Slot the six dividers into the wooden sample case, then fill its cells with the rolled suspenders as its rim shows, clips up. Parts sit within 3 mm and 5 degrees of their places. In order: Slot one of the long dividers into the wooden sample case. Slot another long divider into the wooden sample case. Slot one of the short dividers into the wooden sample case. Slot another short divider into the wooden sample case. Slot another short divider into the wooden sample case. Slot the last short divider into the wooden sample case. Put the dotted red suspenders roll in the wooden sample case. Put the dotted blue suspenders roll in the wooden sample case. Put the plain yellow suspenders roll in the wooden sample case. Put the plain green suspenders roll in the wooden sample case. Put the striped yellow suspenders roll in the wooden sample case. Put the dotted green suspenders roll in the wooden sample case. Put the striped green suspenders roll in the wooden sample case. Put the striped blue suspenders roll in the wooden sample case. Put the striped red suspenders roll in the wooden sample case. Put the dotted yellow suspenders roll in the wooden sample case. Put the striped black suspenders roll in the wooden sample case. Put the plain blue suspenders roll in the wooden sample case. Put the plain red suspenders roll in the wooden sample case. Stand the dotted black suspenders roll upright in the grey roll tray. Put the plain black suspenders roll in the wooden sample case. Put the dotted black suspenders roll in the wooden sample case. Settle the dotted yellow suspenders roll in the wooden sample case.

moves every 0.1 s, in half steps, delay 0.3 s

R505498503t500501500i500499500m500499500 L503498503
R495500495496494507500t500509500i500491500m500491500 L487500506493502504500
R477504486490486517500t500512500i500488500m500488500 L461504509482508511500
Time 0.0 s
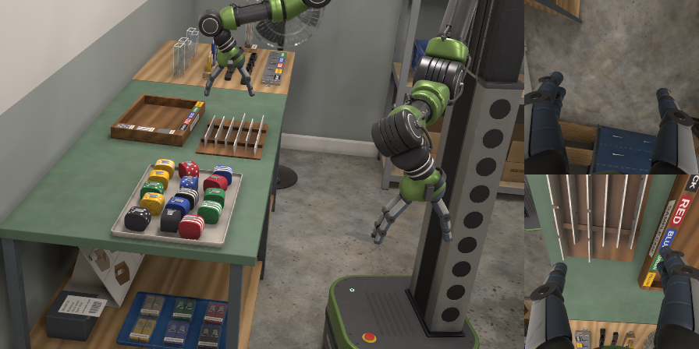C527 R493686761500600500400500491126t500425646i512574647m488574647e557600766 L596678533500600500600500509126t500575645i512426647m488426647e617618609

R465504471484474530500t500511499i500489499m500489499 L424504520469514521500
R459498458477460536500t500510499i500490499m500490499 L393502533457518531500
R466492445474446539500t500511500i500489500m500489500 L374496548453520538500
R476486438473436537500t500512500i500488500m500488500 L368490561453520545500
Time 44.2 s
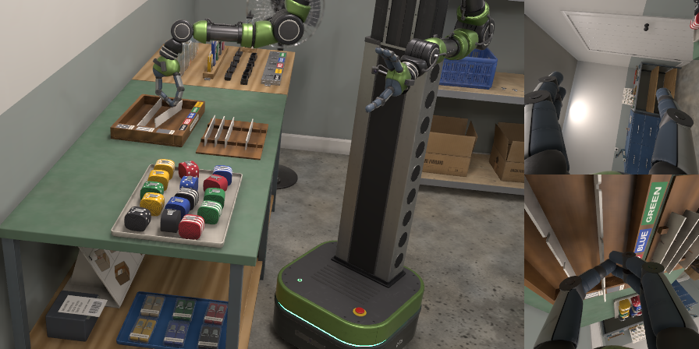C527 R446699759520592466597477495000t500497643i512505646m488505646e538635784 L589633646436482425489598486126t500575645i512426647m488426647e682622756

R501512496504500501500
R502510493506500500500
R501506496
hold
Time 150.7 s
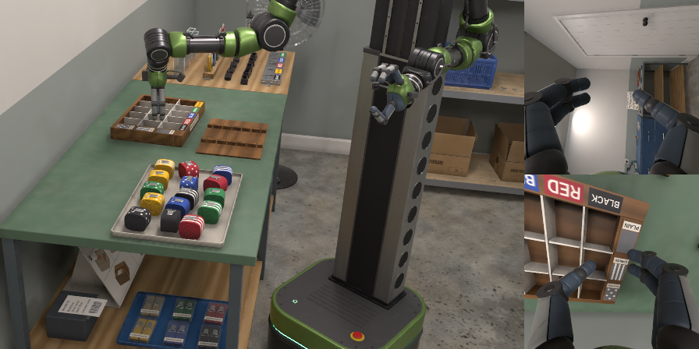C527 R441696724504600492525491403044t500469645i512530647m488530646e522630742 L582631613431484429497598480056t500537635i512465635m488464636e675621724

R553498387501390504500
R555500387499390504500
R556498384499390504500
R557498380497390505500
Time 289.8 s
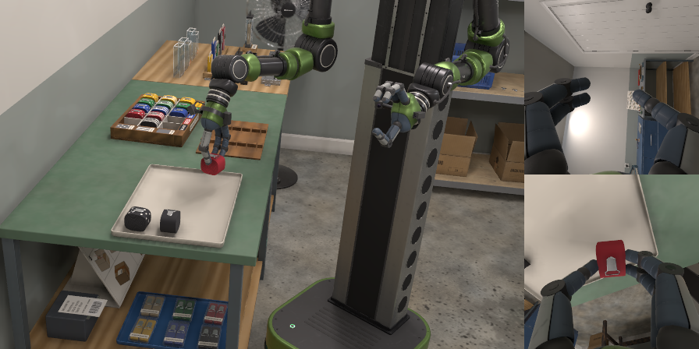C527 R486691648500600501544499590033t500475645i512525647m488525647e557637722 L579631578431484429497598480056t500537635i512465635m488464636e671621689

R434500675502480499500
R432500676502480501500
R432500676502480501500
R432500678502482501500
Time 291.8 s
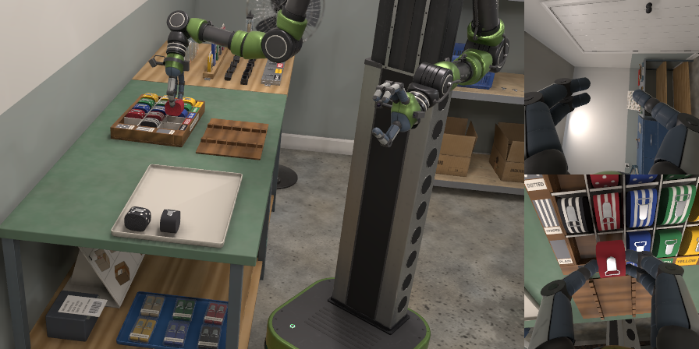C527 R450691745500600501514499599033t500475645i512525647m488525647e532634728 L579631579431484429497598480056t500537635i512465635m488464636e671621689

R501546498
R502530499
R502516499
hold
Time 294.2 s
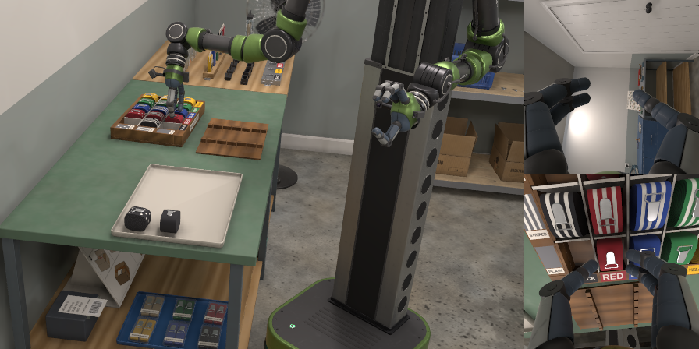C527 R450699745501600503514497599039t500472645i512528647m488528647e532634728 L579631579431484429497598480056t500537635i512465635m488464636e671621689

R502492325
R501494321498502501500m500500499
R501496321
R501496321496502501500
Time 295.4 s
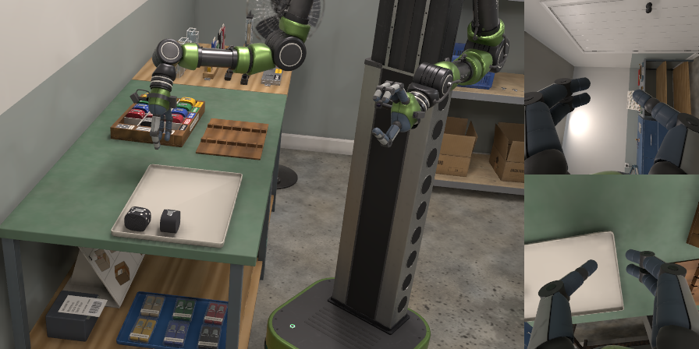C527 R449693666500600503516497599040t500471645i512528647m488528646e532635711 L579631578431484429497598480056t500537635i512465635m488464636e671621689

R499496321
R500498334
R500500356498502501500
R501502396
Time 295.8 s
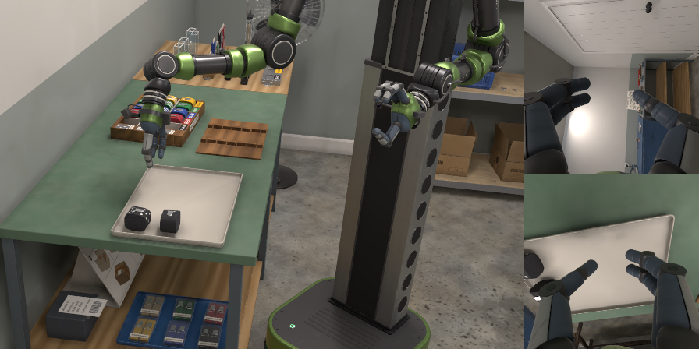C527 R448693635500600502517497599040t500471645i512528647m488528646e523630699 L579631578431484429497598480056t500537635i512465635m488464636e671621689

R501504444
R500506479
hold
hold
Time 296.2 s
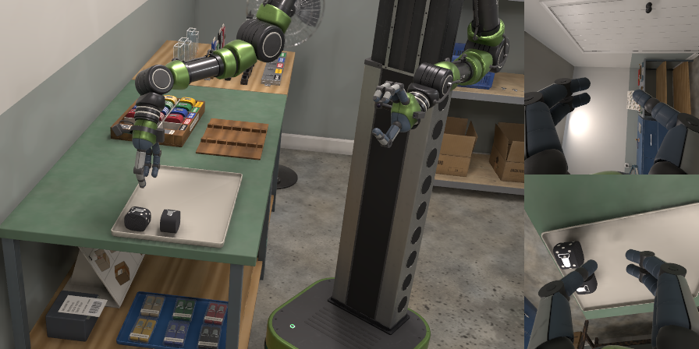C527 R448693609501600502518498598040t500471645i512528647m488528646e514621683 L579631578431484429497598481056t500537635i512465635m488464636e671620690

hold
hold
hold
B504503500
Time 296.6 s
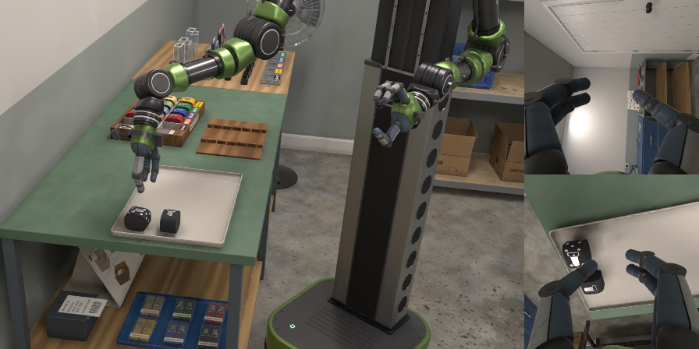C527 R448694607500600501518499598040t500471645i512528647m488528646e513619681 L579631578431484429497598480056t500537635i512465635m488464636e671620690

B514510500
B526518500
B532523500
B530522500
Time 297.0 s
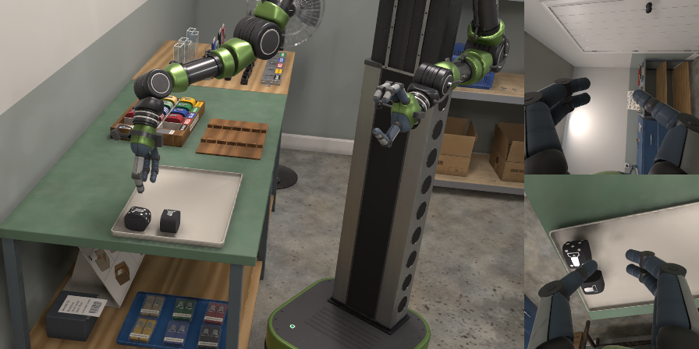C527 R448694606500600501518499598040t500471645i512528647m488528646e513619680 L579631578431484429497598480056t500537635i512465635m488464636e671620689

B519514500
hold
hold
hold
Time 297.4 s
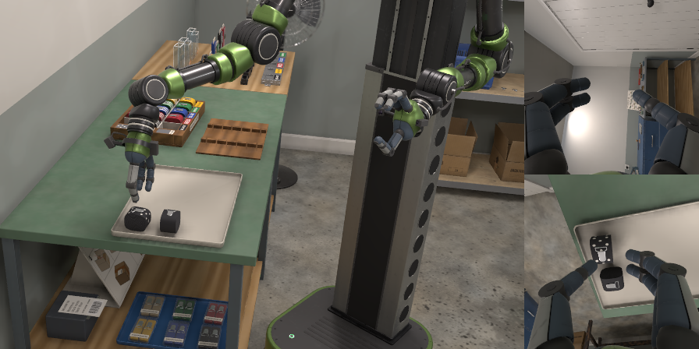C527 R447695591500600501518499598040t500471645i512528647m488528646e511619666 L577631563431484429497598481056t500537635i512465635m488464636e669621675

hold
R500502492
hold
hold
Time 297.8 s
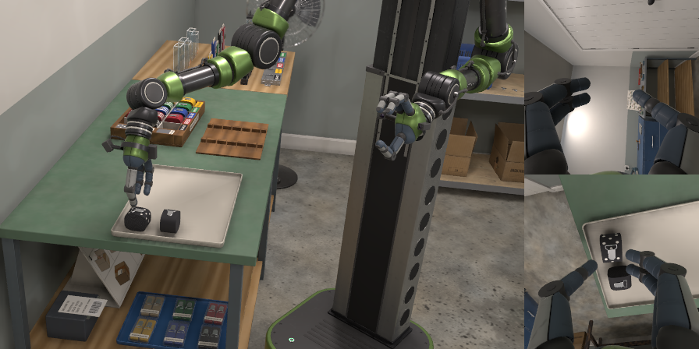C527 R447694591500600501518499598040t500471645i512528647m488528646e512620665 L578630563431484429497598480056t500537635i512465635m488464636e670620673

hold
hold
hold
hold
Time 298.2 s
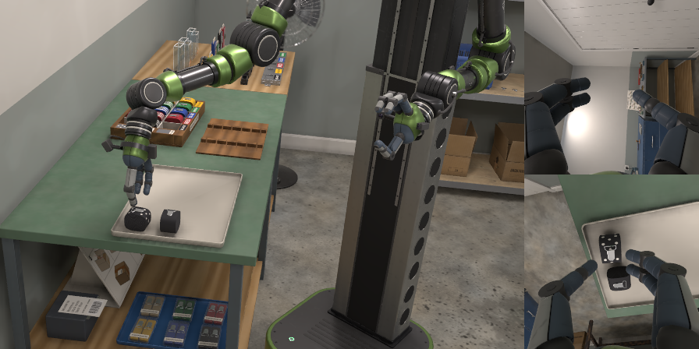C527 R446695589500600502518498598040t500471645i512528647m488528646e511619664 L577632561431484429497598481056t500537635i512465635m488464636e669621673

hold
R499516496
R498530494
R499530498
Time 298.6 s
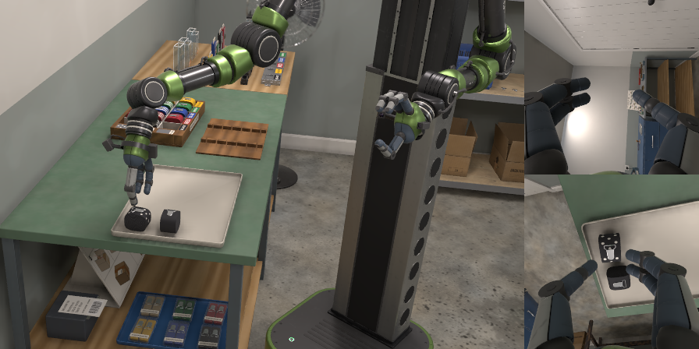C527 R447694590500600501518499598040t500471645i512528647m488528646e511619664 L578631562431484429497598480056t500537635i512465635m488464636e669620673

R500518500
hold
hold
R502500501
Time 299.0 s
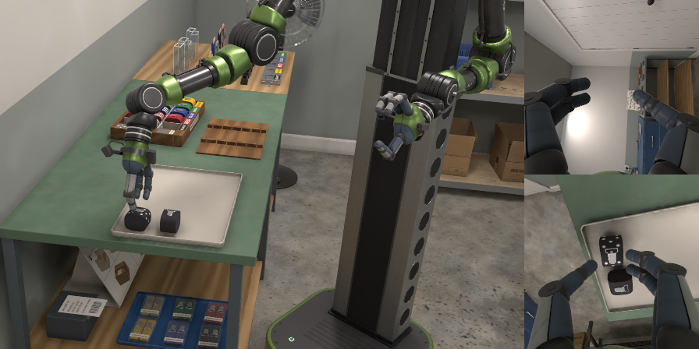C527 R446698589501600502518498598040t500471645i512528647m488528646e510618662 L577631561431484429497598481056t500537635i512465635m488464636e669621673

hold
hold
hold
R503508503t500497500i500503500m500503500
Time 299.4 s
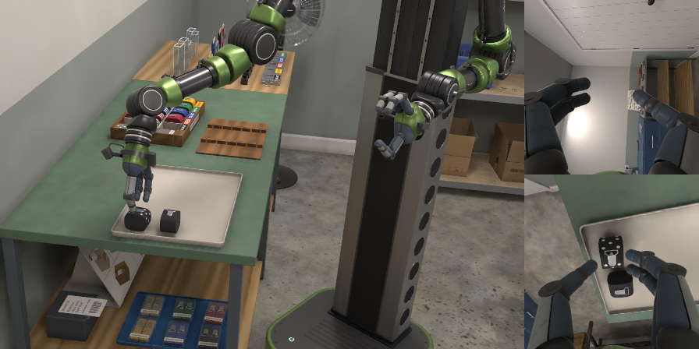C527 R446699589500600501518499598040t500471645i512528647m488528646e510617662 L577631562431484429497598480056t500537635i512465635m488464636e669620673

R503520503
R503528503i500503500
R501528502
R501518502
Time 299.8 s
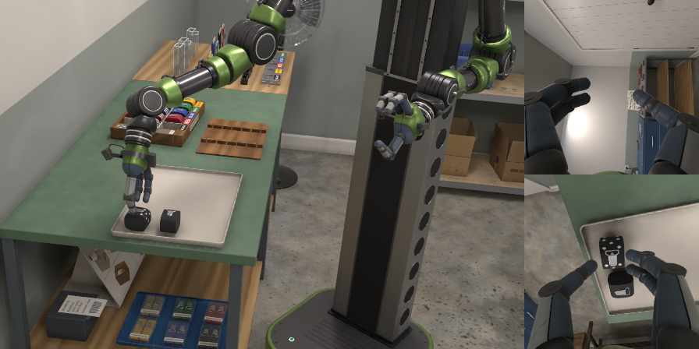C527 R446700589500600501518499598041t500470645i512528647m488529646e510617662 L577631561431484429497598480056t500537635i512465635m488464636e669620673

hold
R502502501
hold
hold
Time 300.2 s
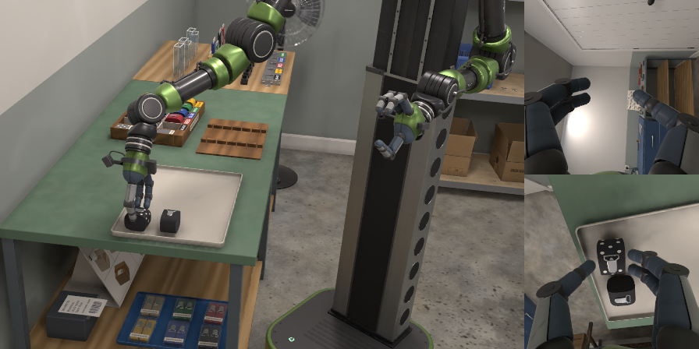C527 R446704589500600501518499598046t500468645i512531647m488531646e508615661 L577631561431484429497598480056t500537635i512465635m488464636e669620673

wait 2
Rt500504500i500496500m500497500
R501500502t500505500i500495500m500496500
Rt500505500i500495500m500496500
Rt500505500i500495500m500496500
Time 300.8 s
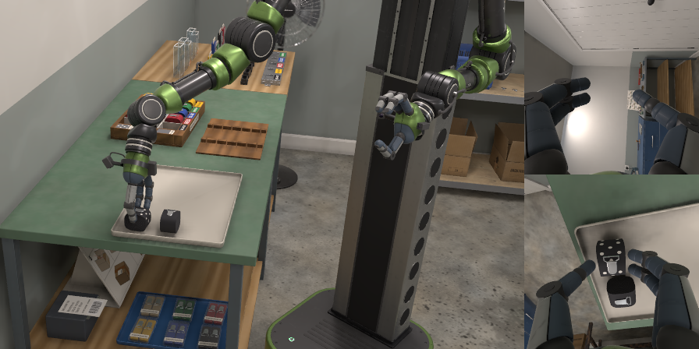C527 R446705589500600501518499598046t500468645i512531647m488531646e508615660 L577631561431484429497598480056t500537635i512465635m488464636e669620673

Rt500505500i500495500m500496500
R502494501t500499500i500501500m500496500
R502474501t500503499i500498499m500499500
R502448506t500507498i500495498m500497499
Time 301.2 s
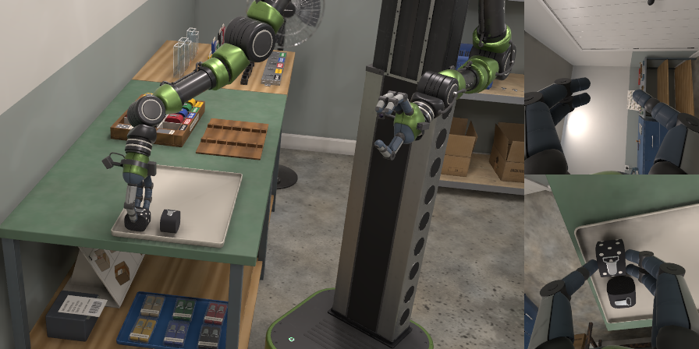C527 R446705589500600501518499598036t500473646i512526647m488527646e507615660 L577631561431484429497598480056t500537635i512465635m488464636e669620673

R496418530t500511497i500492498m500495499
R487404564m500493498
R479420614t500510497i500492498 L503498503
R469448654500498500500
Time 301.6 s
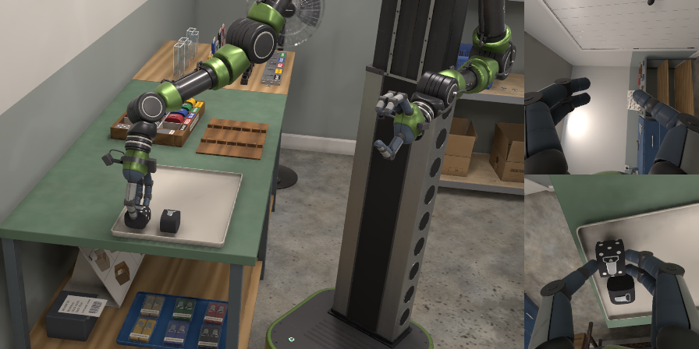C527 R446702590500600501518499598035t500474645i512525646m488526646e509617662 L577631561431484429497598480056t500537635i512465635m488464636e669620673

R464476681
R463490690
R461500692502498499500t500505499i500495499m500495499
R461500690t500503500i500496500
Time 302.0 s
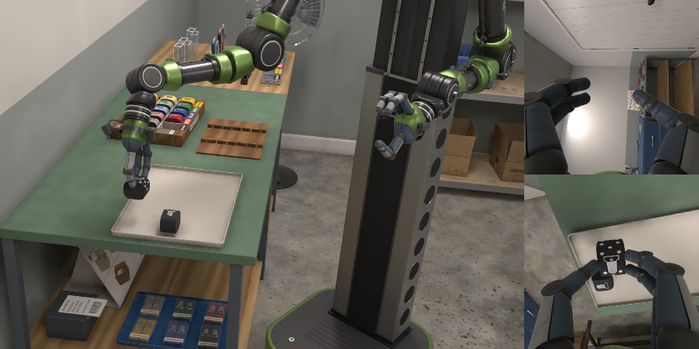C527 R443689605500600501518499598033t500475645i512525646m488526646e515625674 L577631561431484429497598480056t500537635i512465635m488464636e669620673

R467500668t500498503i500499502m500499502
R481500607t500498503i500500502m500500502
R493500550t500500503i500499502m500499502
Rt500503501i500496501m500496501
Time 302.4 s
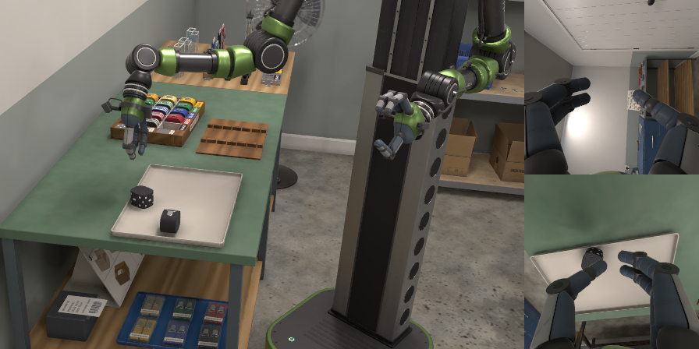C527 R436688637500600501517499599015t500485642i512516644m488518644e519630688 L577631562431484429497598480056t500537635i512465635m488464636e669620673

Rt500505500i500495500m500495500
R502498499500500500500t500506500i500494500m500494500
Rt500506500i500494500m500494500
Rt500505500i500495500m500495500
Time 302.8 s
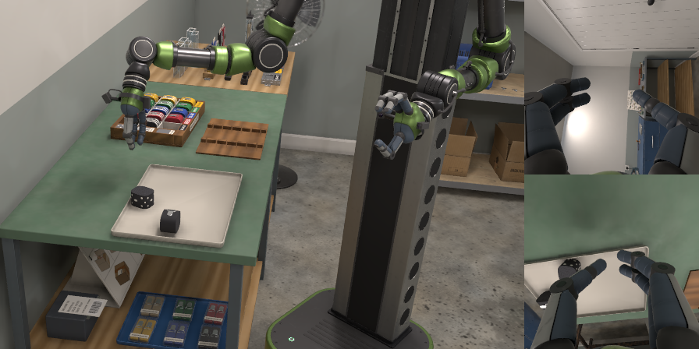C527 R434688651500600501516499599014t500485646i512516647m488517647e519631692 L577631562431484429497598480056t500537635i512465635m488464636e669621673

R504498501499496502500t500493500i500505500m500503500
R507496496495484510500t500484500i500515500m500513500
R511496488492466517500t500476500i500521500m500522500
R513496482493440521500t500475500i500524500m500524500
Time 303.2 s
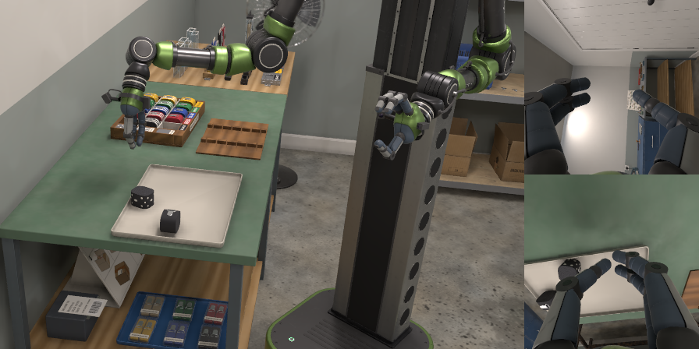C527 R434688651500600501516499599001t500492646i512509647m488511647e519631692 L577631561431484429497598480056t500537635i512465635m488464636e669621673

R516498477498418521500i500519500m500518500
R518500474504402520500
R517498472510396520500
R515498473517396522500
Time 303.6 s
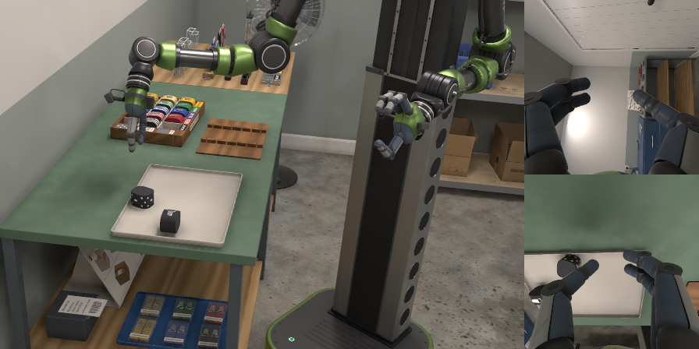C527 R434688649493600497499503600043t500469646i512528647m488529647e521632693 L577631562431484429497598480056t500537635i512465635m488464636e669621673

R516498475521396523500
R516498477526398526500
R517498479531400529500
R517498479536402531500
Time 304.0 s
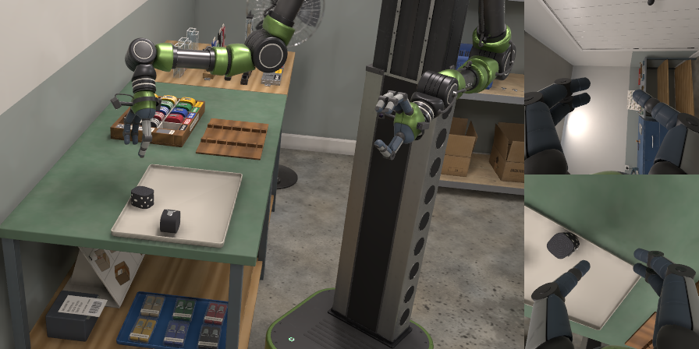C527 R437688645483598495444494583062t500460646i512539647m488539647e518630690 L577631562431484429497598480056t500537635i512465635m488464636e669621673

R517500479538404533500
R515500479542406532500
R515502479546406530500
R513504482549408527500
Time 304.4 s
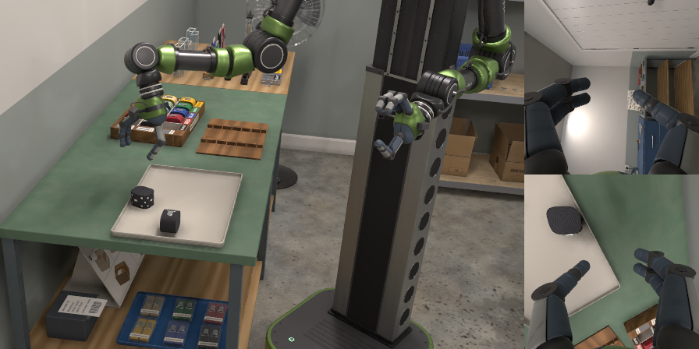C527 R439688641469595497411471535062t500460646i512540647m488539647e518630686 L577631562431484429497598480056t500537635i512465635m488464636e669620673

R513506482553408526500
R513508482554408522500
R513508482554406520500
R514508484552406516500
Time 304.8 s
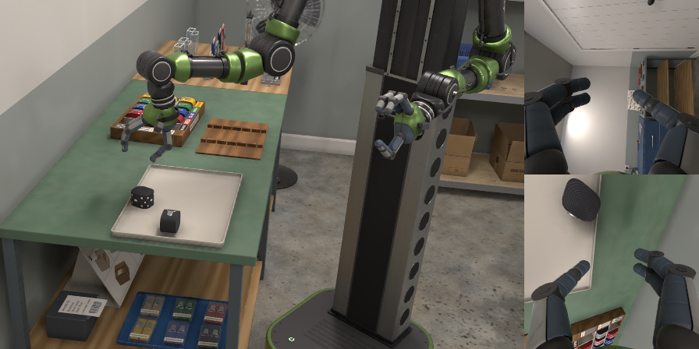C527 R440688637453588499415454475062t500460646i512540647m488539647e523631682 L577631561431484429497598480056t500537635i512465635m488464636e669620673

R512510484550404515500
R512512484546402514500
R512512484541400513500
R513514486537400512500
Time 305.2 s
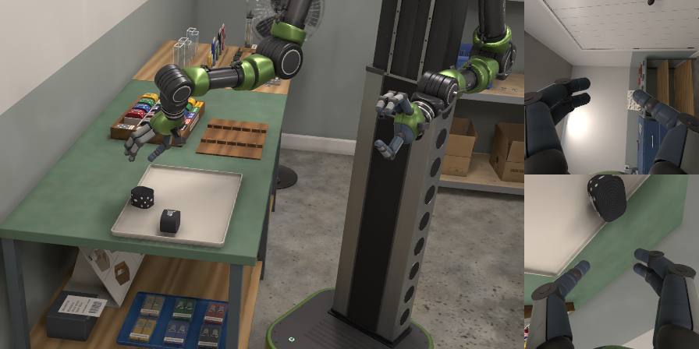C527 R442690634443582497450462422062t500460646i512540647m488539647e529632680 L577631561431484429497598480056t500537635i512465635m488464636e669620673

R512514484534398511500
R510516485529396508500
R510516483524394504500
R510518483519392501500
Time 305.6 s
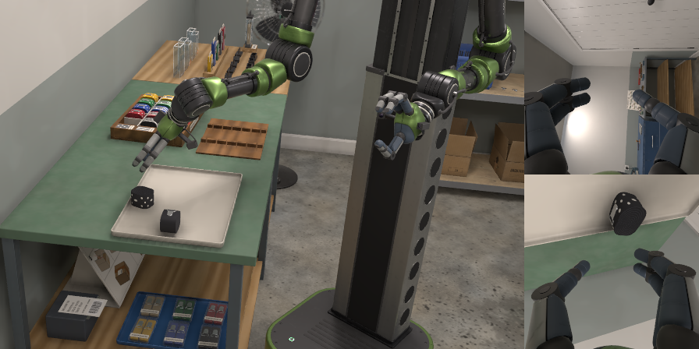C527 R444692630443580483505483402062t500460646i512540647m488539647e536634685 L577631561431484429497598480056t500537635i512465635m488464636e669620673

R509520481514396498500
R508520483509412495500
R506516484507432494500
R504514491505458495500
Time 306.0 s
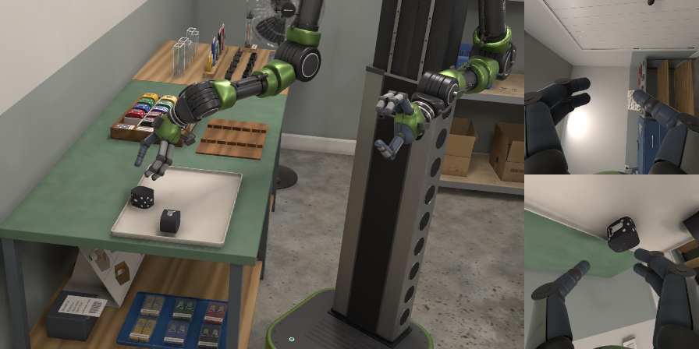C527 R446695627458583464562498422062t500460646i512540647m488539647e542636692 L577631561431484429497598480056t500537635i512465635m488464636e669621673

R503512495
hold
hold
hold
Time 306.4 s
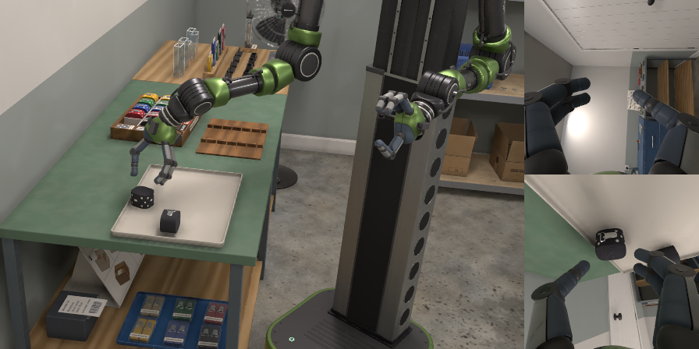C527 R447699624479586454590498455062t500460646i512540647m488539647e542637694 L577631562431484429497598480056t500537635i512465635m488464636e669621673

R498514501499500502500
R495530497499500504500
R491542490
R491542482501500502500
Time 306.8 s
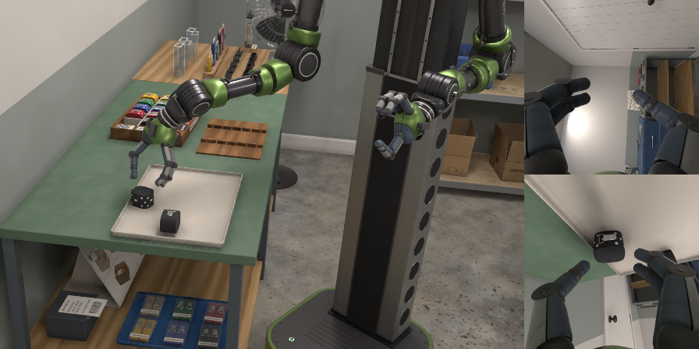C527 R447700623481587454591498458062t500460646i512540647m488539647e541637694 L577631561431484429497598480056t500537635i512465635m488464636e669621673

R493538481
R496530485
R497516490
hold
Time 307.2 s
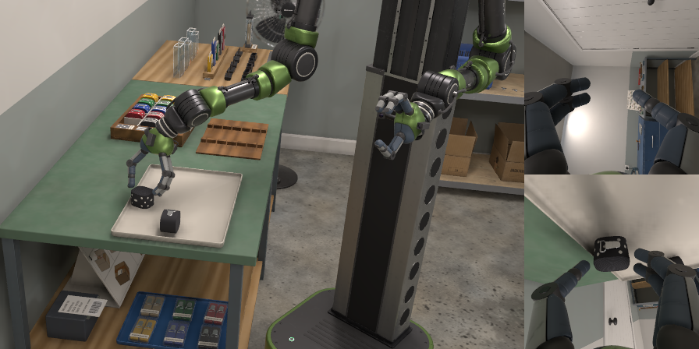C527 R446707621479586454591500458062t500460646i512540647m488539647e539636692 L577631562431484429497598480056t500537635i512465635m488464636e669621673

R500500500
hold
hold
R500500500t500504500i500496500m500496500
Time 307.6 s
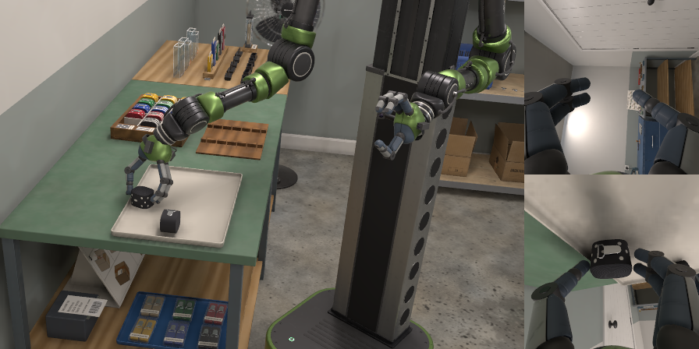C527 R445710620479586454591500458062t500460646i512540647m488539647e537635689 L577631561431484429497598480056t500537635i512465635m488464636e669621673

R500502500t500505500i500495500m500495500
Rt500505500i500495500m500495500
Rt500505500i500495500m500495500
Rt500505500i500494500m500495500
Rt500501500i500494500m500494500
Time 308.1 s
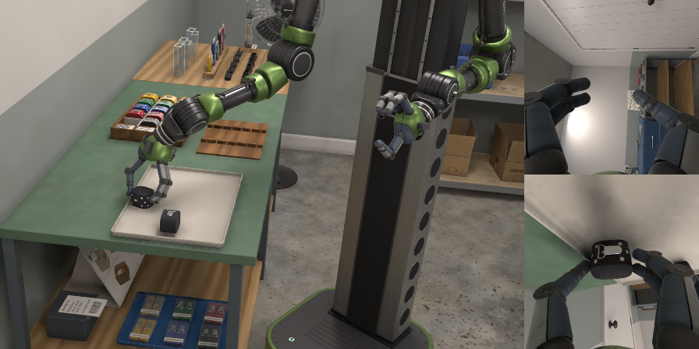C527 R445710619479586454591500458055t500463646i512536647m488536647e536635689 L577631561431484429497598480056t500537635i512465635m488464636e669621673

Rt500504499i500497499m500497499
R502496501t500509497i500494498m500494498
R502478501t500515496i500491498m500492498
R502456499t500515497i500490498m500490498
R502440499502498499500i500489498m500489498
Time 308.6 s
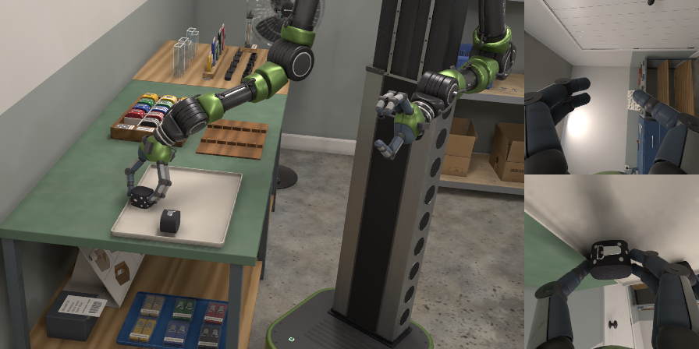C527 R445710619479586454591500458050t500465646i512533647m488532647e536635689 L577631561431484429497598480056t500537635i512465635m488464636e669621673

R502436501508492498500
R501438502524476491500
R500442500544460485500
R501446498562444484500
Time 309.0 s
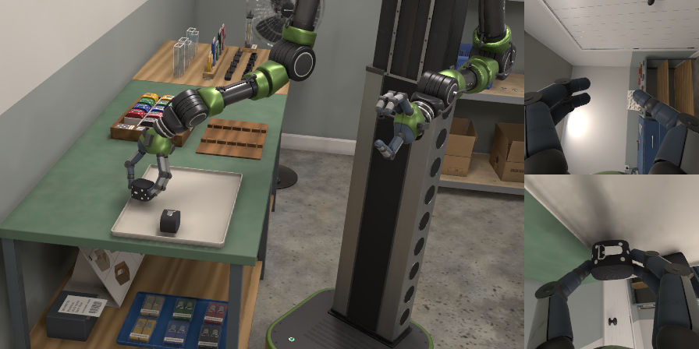C527 R445703619480587455591500459048t500467645i512533647m488532647e538636690 L577631561431484429497598480056t500537635i512465635m488464636e669621673

R508452498573434487500
R515458502579430494500
R521466509582428502500
R529478513582428510500
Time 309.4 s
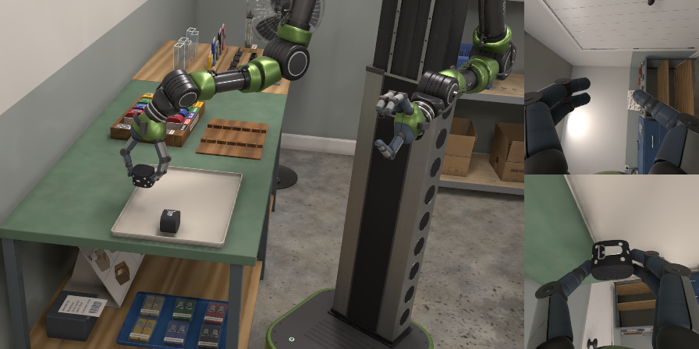C527 R445694620495597476598501481048t500467645i512533647m488532647e533634686 L577631562431484429497598480056t500537635i512465635m488464636e669621673

R534492515580430519500
R533508513579430527500
R531524514574430535500
R526536511568430543500
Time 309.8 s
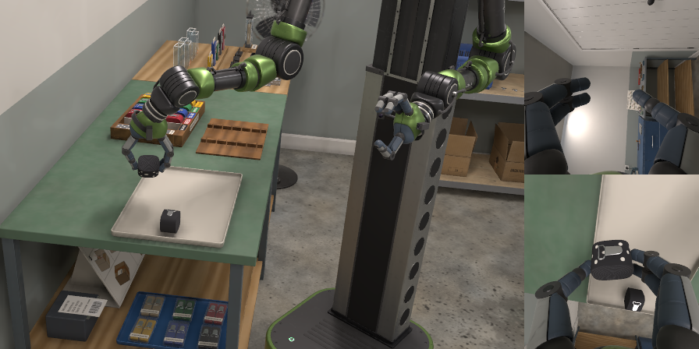C527 R448690622494597522597501524048t500467645i512533647m488532647e528631677 L577631561431484429497598480056t500537635i512465635m488464636e669620673

R524544510564430548500
R519548509553438547500
R517546510539448543500
R510534507523466529500
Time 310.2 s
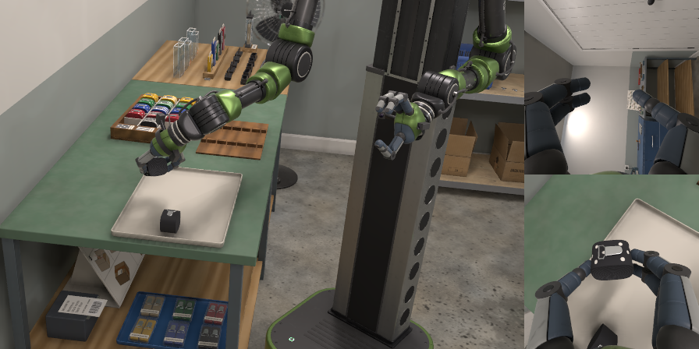C527 R452693625460576551579500561048t500467645i512533647m488532647e535632677 L577631561431484429497598480056t500537635i512465635m488464636e669620673

R507522504510482514500
hold
hold
R500500500
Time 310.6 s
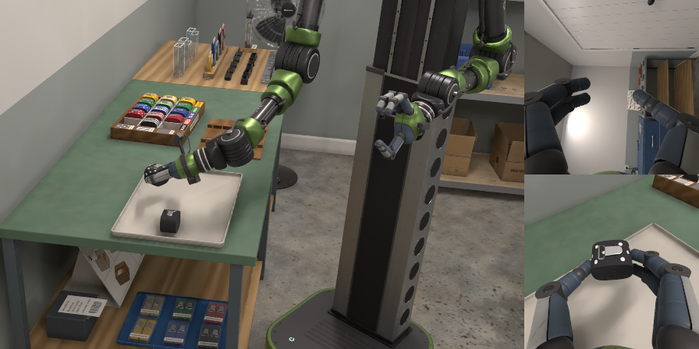C527 R454700626431552550559500581048t500467645i512533647m488532647e540634680 L577631561431484429497598480056t500537635i512465635m488464636e669620673

hold
hold
hold
R497524505504502499500
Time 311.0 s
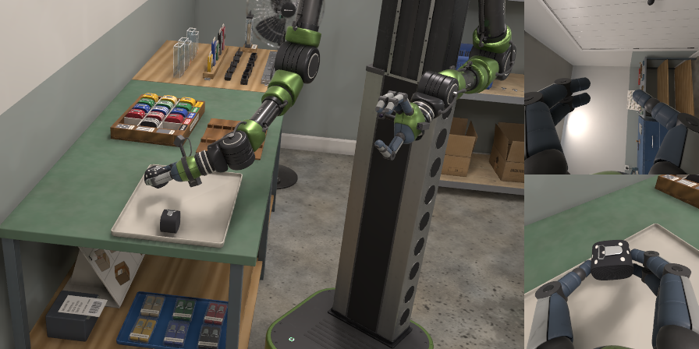C527 R454701626430551550558500582048t500467645i512533647m488532647e541634680 L577631561431484429497598480056t500537635i512465635m488464636e669621673

R495546505506502500500
R495554505506502500500
R497544503
R499526502
hold
